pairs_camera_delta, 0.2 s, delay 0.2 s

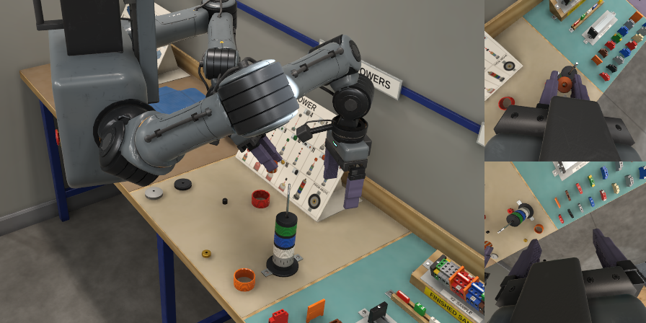R 200 52 1256, -3 83 55, 27 54 -80, 94. L 77 1 1536, 62 75 23, -34 51 -79, 26. Base. Camera 1160, 3 -83 -55

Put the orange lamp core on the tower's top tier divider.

R: position x=+0 y=+0 z=+0 rotation rx=+0.1 ry=+0.0 rz=+0.0 | L: position x=+37 y=+22 z=-27 rotation rx=-0.1 ry=+0.1 rz=+0.0 grip=-6 | base forward=+0 left=+0 turn_left=+0.0
